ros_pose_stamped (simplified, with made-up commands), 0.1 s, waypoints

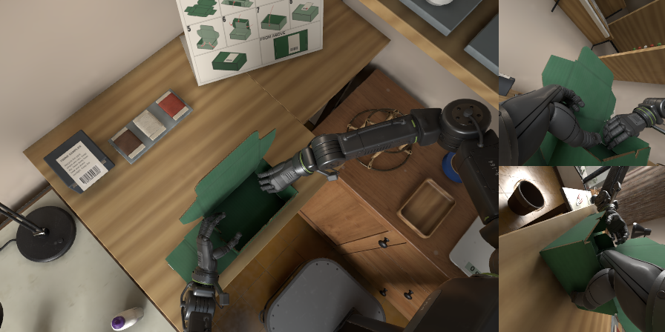R 535 -98 25, 45 -1 -90, 1 100 -1, 25, tips 13 23 103, 18 62 105, 3 60 105, -10 58 102, -23 60 92. L 523 83 82, 1 -99 -14, -87 6 -49, 53, tips 17 -7 105, 18 -72 105, 3 -72 105, -10 -73 102, -17 -56 91. Base. Camera 442 169 943, 17 -26 -95, -72 -69 6
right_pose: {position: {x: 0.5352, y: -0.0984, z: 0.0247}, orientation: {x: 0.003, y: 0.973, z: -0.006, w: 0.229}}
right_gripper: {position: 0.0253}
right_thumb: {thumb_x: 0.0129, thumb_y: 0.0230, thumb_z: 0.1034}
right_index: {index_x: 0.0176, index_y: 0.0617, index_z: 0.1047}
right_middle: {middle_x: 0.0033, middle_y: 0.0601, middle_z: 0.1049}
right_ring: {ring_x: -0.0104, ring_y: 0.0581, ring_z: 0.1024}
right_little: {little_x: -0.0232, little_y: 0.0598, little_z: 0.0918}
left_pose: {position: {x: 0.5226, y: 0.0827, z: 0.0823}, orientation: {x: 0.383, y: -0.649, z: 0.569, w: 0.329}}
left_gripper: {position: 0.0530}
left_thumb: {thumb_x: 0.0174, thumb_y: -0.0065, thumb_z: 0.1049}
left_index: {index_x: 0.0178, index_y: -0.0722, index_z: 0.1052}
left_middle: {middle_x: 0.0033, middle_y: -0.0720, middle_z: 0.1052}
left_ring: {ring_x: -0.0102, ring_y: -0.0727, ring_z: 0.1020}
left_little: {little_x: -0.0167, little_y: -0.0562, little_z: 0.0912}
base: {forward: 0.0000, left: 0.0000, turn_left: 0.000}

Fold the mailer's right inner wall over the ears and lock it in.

right_pose: {position: {x: 0.5381, y: -0.1015, z: 0.0212}, orientation: {x: 0.009, y: 0.971, z: -0.027, w: 0.239}}
right_gripper: {position: 0.0080}
right_thumb: {thumb_x: 0.0144, thumb_y: 0.0345, thumb_z: 0.1010}
right_index: {index_x: 0.0171, index_y: 0.0521, index_z: 0.1037}
right_middle: {middle_x: 0.0033, middle_y: 0.0556, middle_z: 0.1039}
right_ring: {ring_x: -0.0104, ring_y: 0.0569, ring_z: 0.1025}
right_little: {little_x: -0.0232, little_y: 0.0586, little_z: 0.0918}
left_pose: {position: {x: 0.5239, y: 0.0830, z: 0.0775}, orientation: {x: 0.382, y: -0.645, z: 0.572, w: 0.333}}
left_gripper: {position: 0.0567}
left_thumb: {thumb_x: 0.0076, thumb_y: -0.0035, thumb_z: 0.1039}
left_index: {index_x: 0.0181, index_y: -0.0721, index_z: 0.1050}
left_middle: {middle_x: 0.0033, middle_y: -0.0727, middle_z: 0.1052}
left_ring: {ring_x: -0.0109, ring_y: -0.0728, ring_z: 0.1021}
left_little: {little_x: -0.0222, little_y: -0.0535, little_z: 0.0916}
base: {forward: 0.0003, left: 0.0003, turn_left: 0.000}
